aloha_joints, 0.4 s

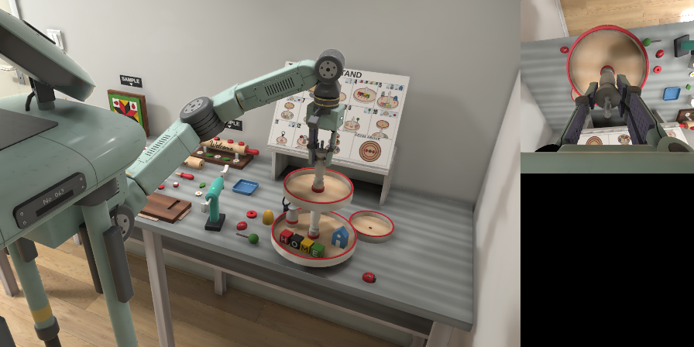R joints 10 114 73 63 75 115 106, 630 -399 310, 1 0 -100, 10 100 0, 30. Torso joints 620. Base. Camera -345 -664 816, 79 36 -49, 42 -91 1
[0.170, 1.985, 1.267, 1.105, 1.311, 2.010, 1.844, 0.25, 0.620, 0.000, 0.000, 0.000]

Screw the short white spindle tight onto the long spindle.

[0.160, 1.966, 1.265, 1.133, 1.320, 1.997, 1.934, 0.17, 0.618, 0.000, 0.000, 0.000]
